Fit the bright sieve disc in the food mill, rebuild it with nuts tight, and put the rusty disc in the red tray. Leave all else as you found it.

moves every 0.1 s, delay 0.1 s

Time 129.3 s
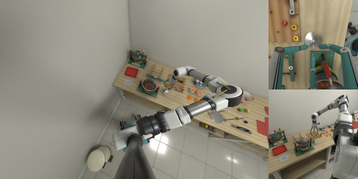C566 R592730364500600501420501440038t500475700i522513700m478512699e620611291

hold
hold
R500499499
hold
hold
hold
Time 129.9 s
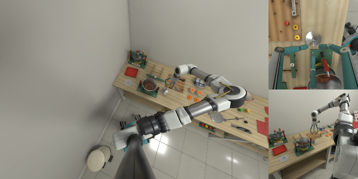C566 R592727364500600500420500440038t500475700i522513700m478512699e619610290

Re508514497
Re513525495
Re517534493
Re517536492
Re515535493
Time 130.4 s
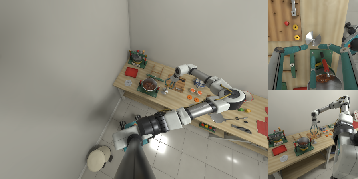C566 R592727364500600500420500440038t500475700i522513700m478512699e623616288

Re513534494
Re511532495
Re509529496
Re507525497
Re506524498
